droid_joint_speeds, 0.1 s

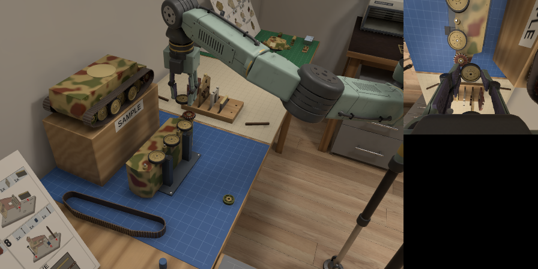R joints -44 106 83 70 -107 -100 -114, 822 51 173, -1 -9 -100, 99 -10 0, 43. Torso joints 618. Base. Camera 589 814 667, 17 -76 -63, -97 -25 4

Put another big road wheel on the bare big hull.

[-0.36, 0.04, 0.07, 0.00, -0.07, 0.02, 0.36, 0.72, -0.006, 0.000, 0.000, 0.00]
